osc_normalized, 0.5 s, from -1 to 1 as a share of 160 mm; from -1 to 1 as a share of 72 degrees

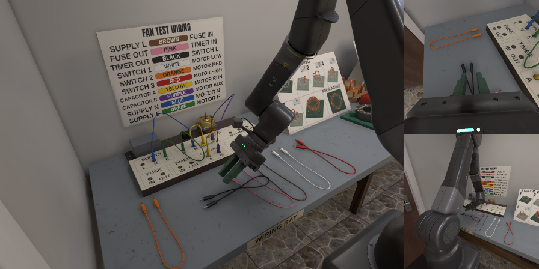R 471 156 893, 15 70 -70, 98 -22 0, 24. Base. Camera 30 431 1335, 78 -38 -49, -48 -88 -9

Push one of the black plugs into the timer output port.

[0.070, 0.262, -0.264, 0.003, -0.002, 0.020, 0.57, 0.000, 0.000, 0.000]
